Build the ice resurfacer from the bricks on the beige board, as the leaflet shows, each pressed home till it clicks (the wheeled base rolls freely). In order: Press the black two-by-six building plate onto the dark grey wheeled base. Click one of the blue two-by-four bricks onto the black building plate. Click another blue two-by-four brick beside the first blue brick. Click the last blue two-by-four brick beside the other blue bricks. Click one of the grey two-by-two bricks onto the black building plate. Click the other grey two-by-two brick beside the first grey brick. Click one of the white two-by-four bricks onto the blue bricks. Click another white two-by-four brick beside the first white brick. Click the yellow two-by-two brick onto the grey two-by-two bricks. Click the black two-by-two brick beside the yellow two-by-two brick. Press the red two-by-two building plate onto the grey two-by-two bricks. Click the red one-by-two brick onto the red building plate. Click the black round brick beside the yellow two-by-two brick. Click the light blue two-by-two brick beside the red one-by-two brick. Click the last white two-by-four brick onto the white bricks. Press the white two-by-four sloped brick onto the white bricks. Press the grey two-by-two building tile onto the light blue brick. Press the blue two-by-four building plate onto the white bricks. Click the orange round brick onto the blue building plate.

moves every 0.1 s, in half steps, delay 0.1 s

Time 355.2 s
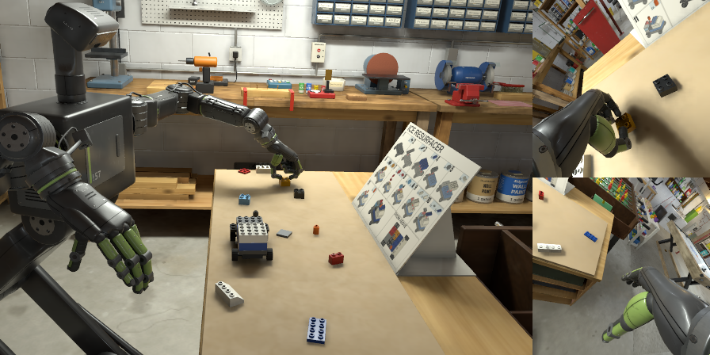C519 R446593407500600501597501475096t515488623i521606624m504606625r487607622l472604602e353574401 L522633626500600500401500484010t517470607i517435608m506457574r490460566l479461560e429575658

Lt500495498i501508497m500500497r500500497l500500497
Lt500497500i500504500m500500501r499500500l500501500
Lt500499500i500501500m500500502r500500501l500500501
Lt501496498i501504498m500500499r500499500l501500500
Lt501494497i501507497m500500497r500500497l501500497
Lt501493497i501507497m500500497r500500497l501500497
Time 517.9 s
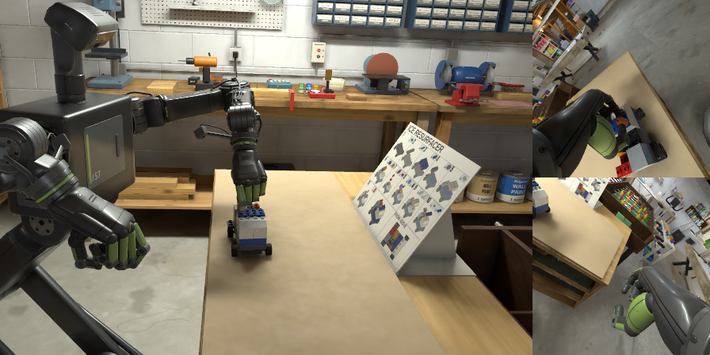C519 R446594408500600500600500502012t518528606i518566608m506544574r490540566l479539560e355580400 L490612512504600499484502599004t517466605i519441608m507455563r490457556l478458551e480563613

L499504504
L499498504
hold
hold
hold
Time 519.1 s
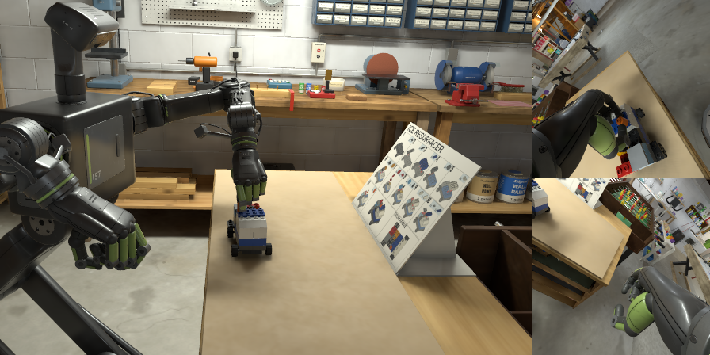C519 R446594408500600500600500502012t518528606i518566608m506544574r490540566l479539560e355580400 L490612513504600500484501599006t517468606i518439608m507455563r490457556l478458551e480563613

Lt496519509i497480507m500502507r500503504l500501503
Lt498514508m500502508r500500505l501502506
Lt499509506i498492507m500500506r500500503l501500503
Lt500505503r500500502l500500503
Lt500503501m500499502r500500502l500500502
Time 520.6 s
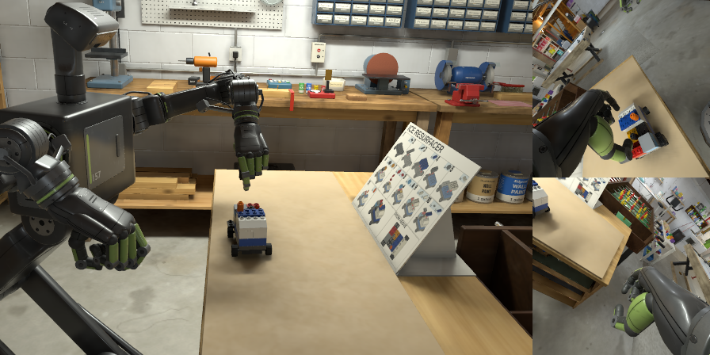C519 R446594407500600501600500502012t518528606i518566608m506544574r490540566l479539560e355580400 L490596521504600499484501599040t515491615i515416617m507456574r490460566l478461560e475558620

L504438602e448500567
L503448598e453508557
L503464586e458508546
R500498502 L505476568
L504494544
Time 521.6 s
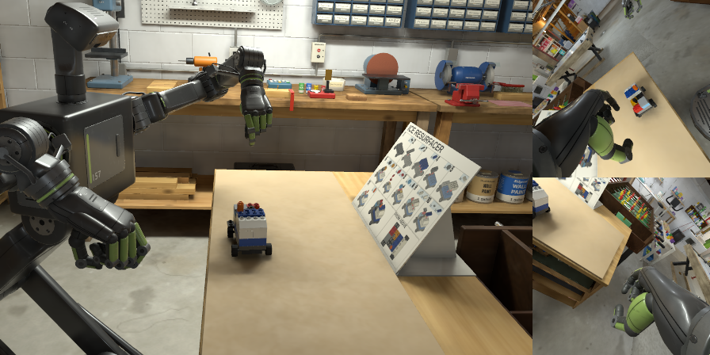C519 R446594408500600500600500502012t518528606i518566608m506544574r490540566l479539560e355580400 L492581553504600499484501599040t515491615i515416617m507456574r490460566l478461560e458560641

hold
hold
hold
L502498500
hold
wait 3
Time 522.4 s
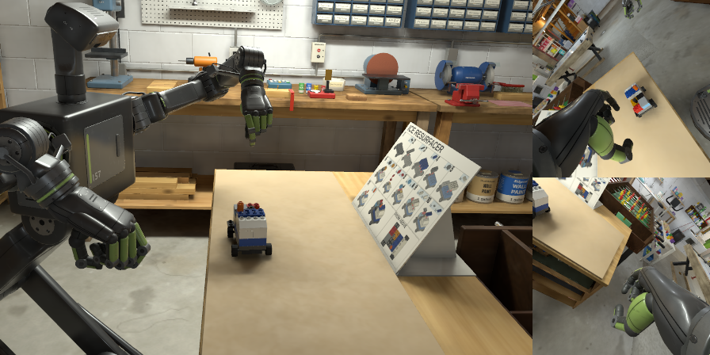C519 R446594408500600500600500502012t518528606i518566608m506544574r490540566l479539560e355580400 L492581553504600500484501599040t515491615i515416617m507456574r490460566l478461560e459560641

hold
hold
hold
hold
hold
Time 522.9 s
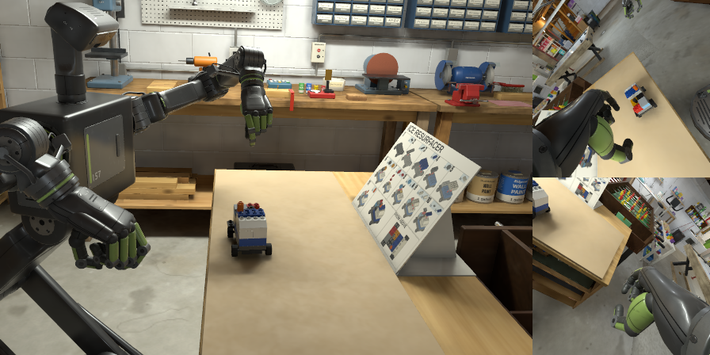C519 R446594408500600500600500502012t518528606i518566608m506544574r490540566l479539560e355580400 L492581553504600500484501599040t515491615i515416617m507456574r490460566l478461560e459560641

done
